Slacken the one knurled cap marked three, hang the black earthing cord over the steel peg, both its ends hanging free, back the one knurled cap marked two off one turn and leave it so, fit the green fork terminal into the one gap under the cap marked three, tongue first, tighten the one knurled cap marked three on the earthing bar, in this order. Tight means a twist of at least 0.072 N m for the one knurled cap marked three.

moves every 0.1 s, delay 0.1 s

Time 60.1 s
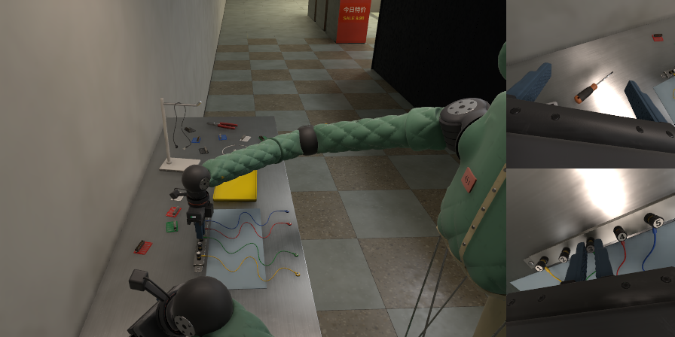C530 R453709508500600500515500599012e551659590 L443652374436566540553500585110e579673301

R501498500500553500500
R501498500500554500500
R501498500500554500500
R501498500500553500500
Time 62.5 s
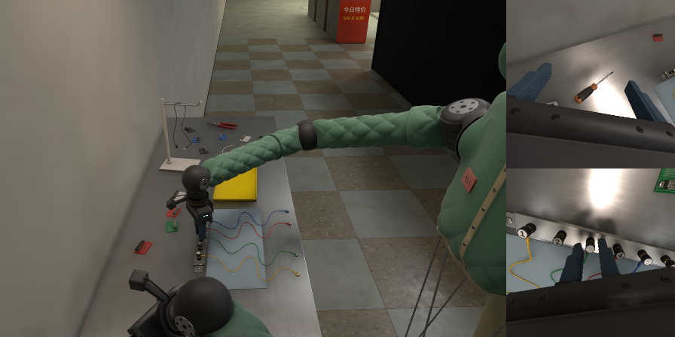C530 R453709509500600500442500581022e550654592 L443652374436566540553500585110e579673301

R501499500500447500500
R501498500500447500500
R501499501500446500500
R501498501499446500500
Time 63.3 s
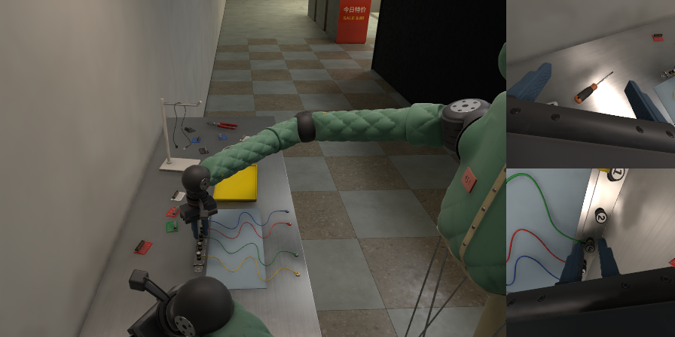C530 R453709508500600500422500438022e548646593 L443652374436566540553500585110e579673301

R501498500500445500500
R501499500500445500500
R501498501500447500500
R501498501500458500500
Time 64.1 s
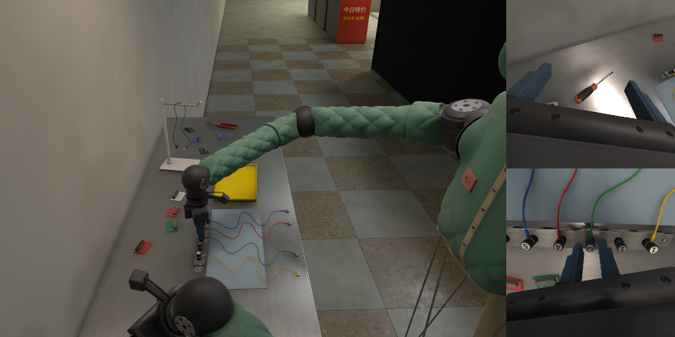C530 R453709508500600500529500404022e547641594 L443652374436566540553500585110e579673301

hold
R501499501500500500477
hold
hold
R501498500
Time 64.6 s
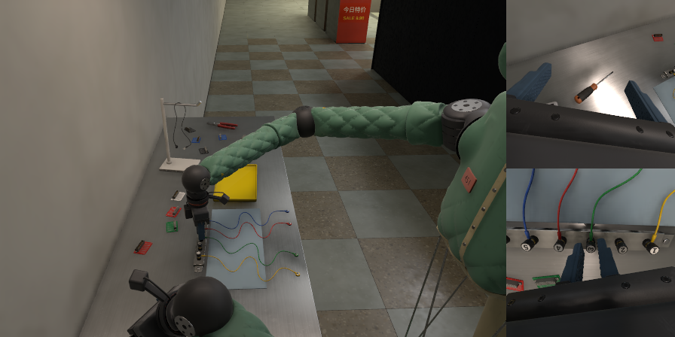C530 R453709508500600500529500404013e547641594 L443652374436566540553500585110e579673301

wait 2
R501498500500504500500
R501498500500522500500
R501498500500542500500
R501498500500551500500
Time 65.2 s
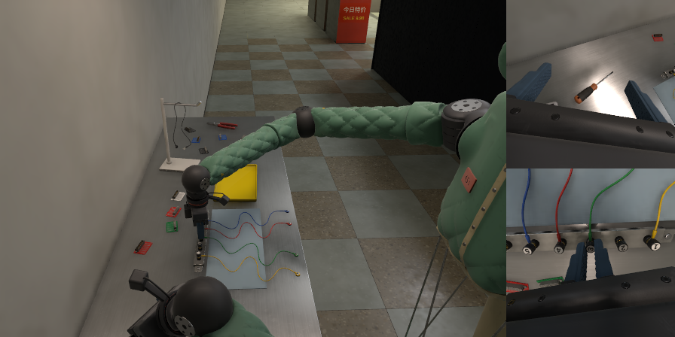C530 R453709508500600500522500403012e547642594 L443652374436566540553500585110e579673301

R501498500500552500500
R501498500500553500500
R501498500500552501500
R501498500500553501500
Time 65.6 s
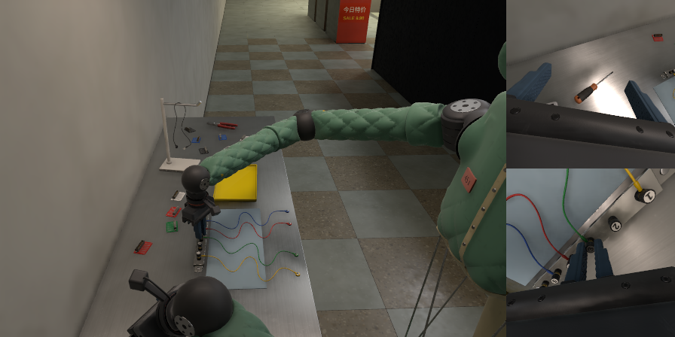C530 R453709508500600500440501420012e548645593 L443652374436566540553500585110e579673301

R501498500499554500500
R501498500499552500500
R501498500500553500500
R501498500500554500500
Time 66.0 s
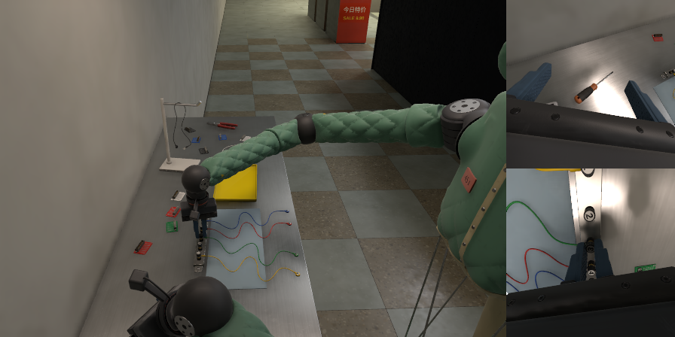C530 R453709508500600500401500486012e549649593 L443652374436566540553500585110e579673301

R501498500500550500500
R501498500500538500500
R501498500500525500500
R501498500500519500500
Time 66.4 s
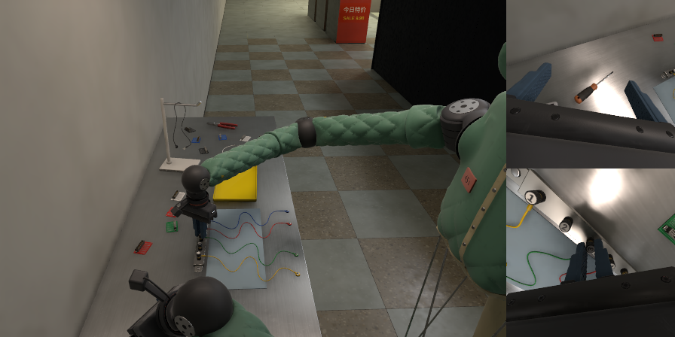C530 R453709508500600500416500554012e549652592 L443652374436566540553500585110e579673301

R501498500500518500500
R501498500500517500500
R501498500500520500500
R501498500500532500500
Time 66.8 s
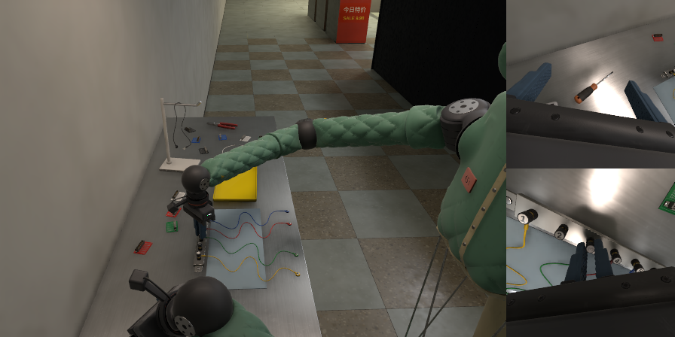C530 R453709508500600500435500576012e550653592 L443652374436566540553500585110e579673301

R501498500500546501500
R501498500500552501500
R501498500500552500500
R501498500500552500500
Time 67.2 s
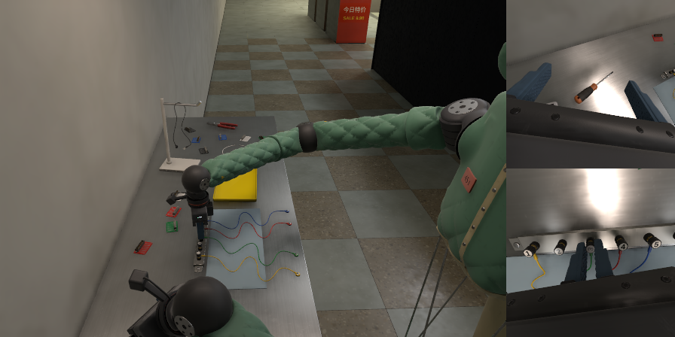C530 R453709508500600500491500600012e550657591 L443652374436566540553500585110e579673301

R501498500500552500500
R501498500500554501500
R501498500500552501500
R501498500500541500500
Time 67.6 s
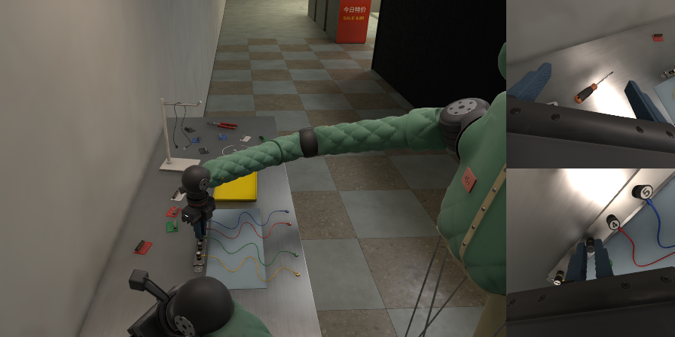C530 R453709508500600500565500576012e551661589 L443652374436566540553500585110e579673301

R501498500499529500500
R501498500499523500500
R501498500500522500500
R501498500500522500500
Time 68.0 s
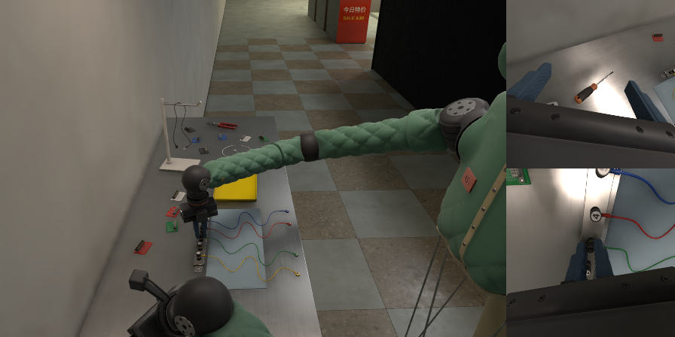C530 R453709508500600500593500536012e552665588 L443652374436566540553500585110e579673301

R501498500500522500500
R501498500500523500500
R501498501500521500500
R501498501499516500500
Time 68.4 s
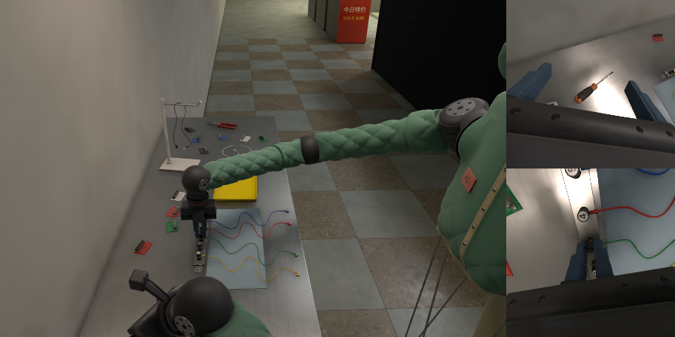C530 R453709508500600500600500503012e553667587 L443652374436566540553500585110e579673301

R501498501499511500500
R501498501500509500500
R501498501500508500500
R501498500500508500500
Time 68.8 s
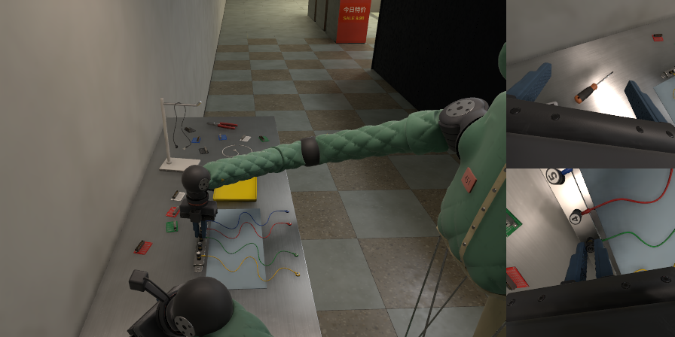C530 R453709508500600500599500484012e553669586 L443652374436566540553500585110e579673301

R501499501500498500500
hold
hold
hold
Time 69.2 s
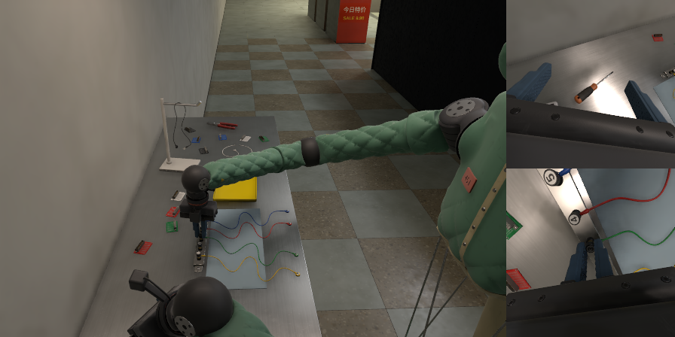C530 R453709508500600500598500482012e553669586 L443652374436566540553500585110e579673301

hold
R501499501500499500513
hold
hold
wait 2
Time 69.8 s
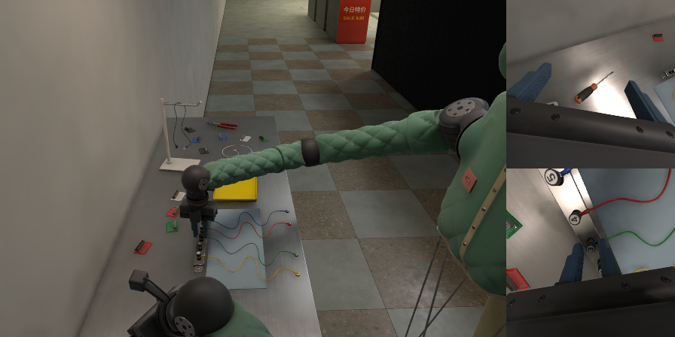C530 R453709508500600500599499483023e553669586 L443652374436566540553500585110e579673301

hold
R502494500
R502484500
R504476501500499503507
R509472502501496508500
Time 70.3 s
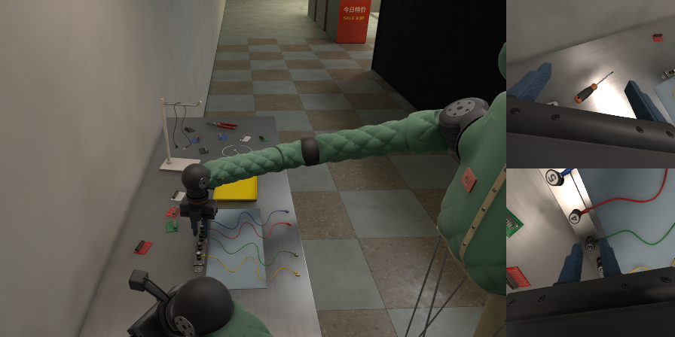C530 R454707508501600500599499483025e553668586 L443652374436566540553500585110e579673301

R514471503501493512515
R517472502501491514500
R519475502502491515508
R519477501502491516500
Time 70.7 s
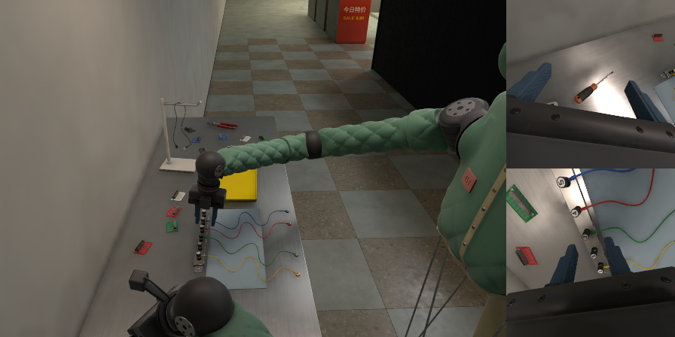C530 R459695509485599501598515492040e557665595 L443651374436565540553500585110e579673301

R518477501501491516508
R518477501501491515500
R516480501501492513503
R512484501501494510500
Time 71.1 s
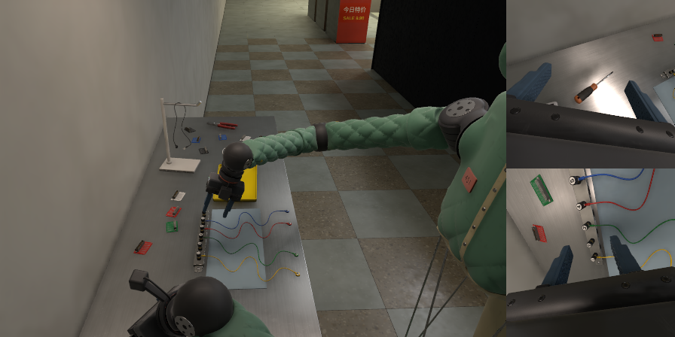C530 R466685509461592500592539506056e565662605 L443652374436565540553500585110e579673301

R509489501501496506500
R504495500500498503500
R501498500
hold
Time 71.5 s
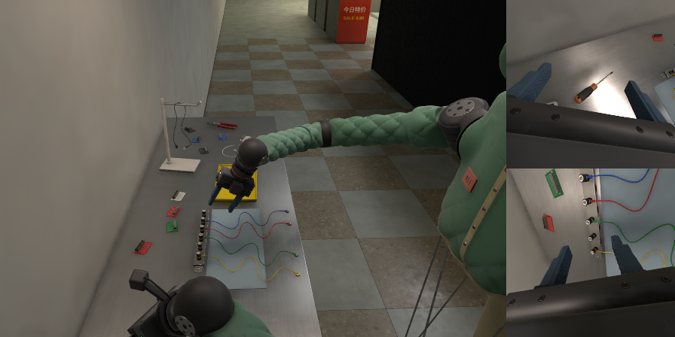C530 R470681509452588498587548513059e570661609 L443651374436566540553500585110e579673301

hold
hold
hold
R501499499
hold
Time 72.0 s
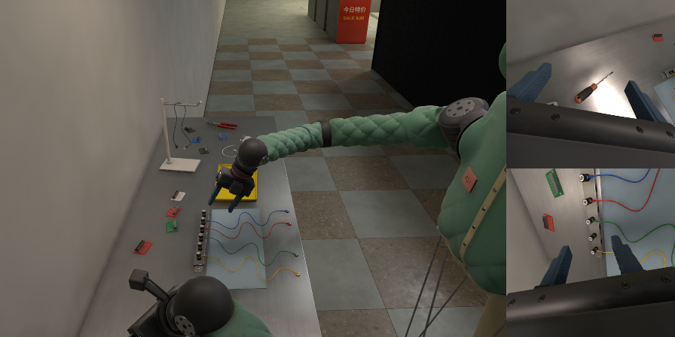C530 R470681509452588498587548512059e570661610 L443651374436566540553500585110e579673301

hold
R501498500
hold
hold
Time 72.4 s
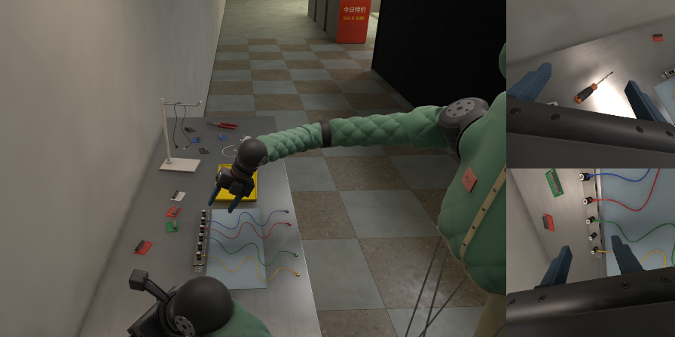C530 R470681509452588498587548512059e569661609 L443652374436566540553500585110e579673301

hold
hold
hold
hold
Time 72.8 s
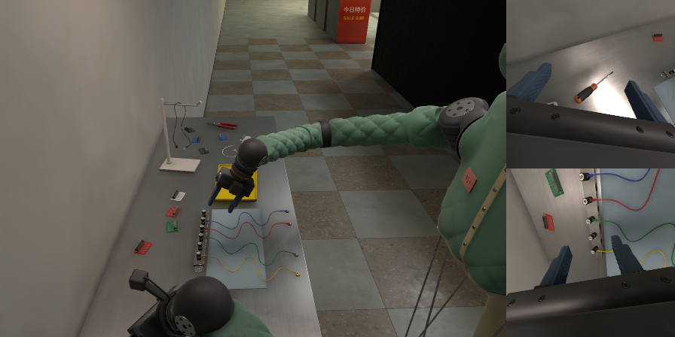C530 R470681509452588498587548512059e569661609 L443652374436566540553500585110e579673301

done
